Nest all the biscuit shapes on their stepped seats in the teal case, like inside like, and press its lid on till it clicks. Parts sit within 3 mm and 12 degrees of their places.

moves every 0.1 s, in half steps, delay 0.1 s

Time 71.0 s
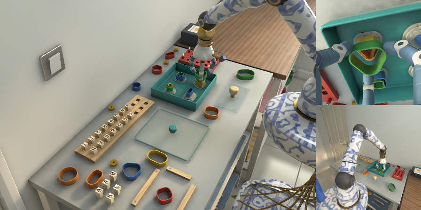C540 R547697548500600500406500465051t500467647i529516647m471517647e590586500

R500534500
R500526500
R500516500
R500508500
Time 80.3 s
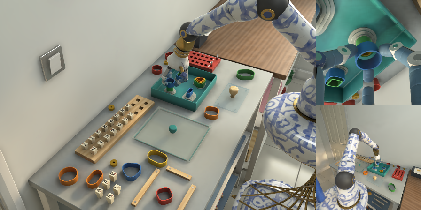C540 R513699536477597510408475531037t500473646i523513647m476513647e581593489

R500526500
R500518500
R500512500
R500508500
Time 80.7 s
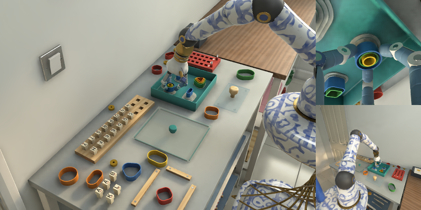C540 R513704536477597509408475531037t500473646i522513647m476513647e580595490

R502506500
hold
hold
hold
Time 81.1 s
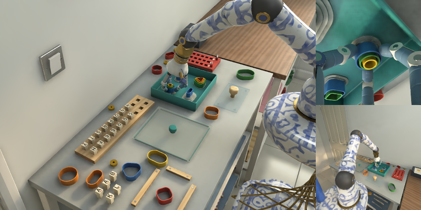C540 R513704535477597510408475531037t500473646i523513647m476513647e579595490

Rt500501499i498499499m502499499
Rt500499500i500499500m501500500
Ri501500500m499500500
Rt500498500i501501500m498501500
Rt500498500i502502500m498501500
Rt500497500i502502500m497502500
Rt500492500i508504500m493504500
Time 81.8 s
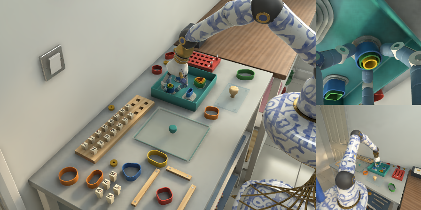C540 R513705536477597510408475531042t500471646i525514647m474514647e579595490

Rm494504500
Ri505503500
Rm499502500
R500488500
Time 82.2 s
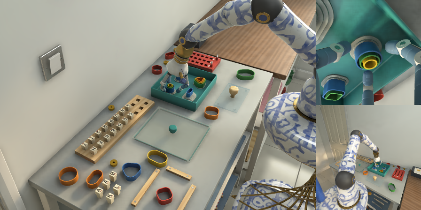C540 R513705536477597510408475531057t500463646i531518647m468518647e579595490

R500464500
R498450484
R496450456500498498500
R496464422499494496500
